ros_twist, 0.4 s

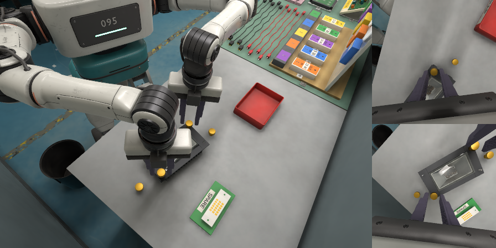R 579 -61 89, 0 0 -100, 48 88 0, 32. L 483 90 90, 0 0 -100, 60 80 0, 32. Base. Camera 763 -142 613, -43 34 -84, 53 85 7

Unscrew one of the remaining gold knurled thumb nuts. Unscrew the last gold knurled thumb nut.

right_twist: {linear: {x: 0.002, y: -0.001, z: -0.031}, angular: {x: 0.00, y: 0.00, z: -0.02}}
right_gripper: {position: 0.032}
left_twist: {linear: {x: 0.000, y: -0.001, z: -0.033}, angular: {x: 0.00, y: 0.00, z: -0.05}}
left_gripper: {position: 0.032}
cmd_vel: {linear: {x: 0.000, y: 0.000}, angular: {z: 0.000}}
